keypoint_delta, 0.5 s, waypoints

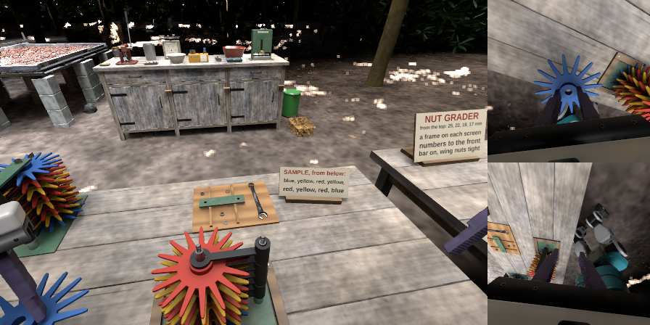R 300 268 166, -49 87 -9, 18 0 -98, 50. L -326 370 144, 15 97 -20, 77 1 63, 38. Base. Camera 532, 0 55 83, 100 0 0

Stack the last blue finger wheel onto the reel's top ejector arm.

R500501500 L619401498471499450462500518 B500500500
